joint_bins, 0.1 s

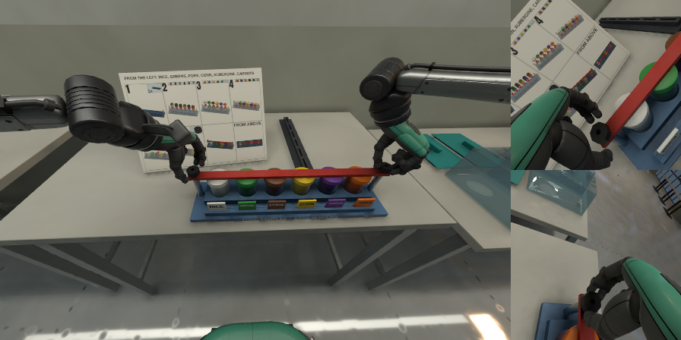R joints 128 55 -118 101 89 -116 153, 465 -351 116, 0 1 -100, -41 -91 0, 21, tips 14 28 124, 25 65 125, 6 64 125, -10 43 56, -22 42 51. L joints 137 60 -122 129 75 -55 56, 468 138 118, 0 -1 -100, -94 33 0, 47, tips 15 -16 124, 24 -78 125, 7 -78 125, -10 -41 66, -22 -40 59. Torso joints 208. Base. Head -2 34. Camera 161 -3 409, 72 -3 -70, -4 -100 1

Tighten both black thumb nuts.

132 132 124 138 118 134 112 41 122 116 131 130 135 130 129 132 130 128 128 128 128 128 128 127 128 128 128 127 129 128 90 128 123 128 128 133 128 128 133 128 128 128 128 128 128 128 129 128 128 128 128 128
